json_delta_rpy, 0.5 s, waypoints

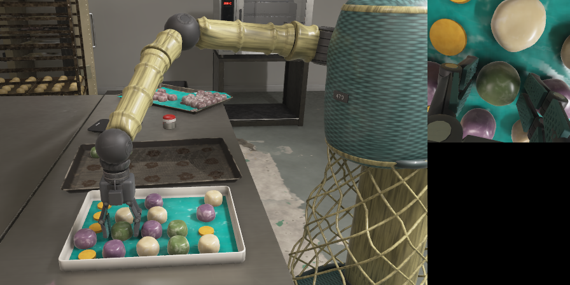R 877 -41 31, 0 0 -100, -93 36 0, 64. Base. Camera 1046 842 614, -41 -83 -37, -90 44 1

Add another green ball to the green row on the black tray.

{"arm": {"position": {"x": -0.3, "y": 0.1, "z": -3.6}, "rotation": {"roll": 0.1, "pitch": -0.1, "yaw": -0.5}, "grip": 0.45}, "base": {"forward": 0.1, "left": 0.0, "turn_left": 0.0}}
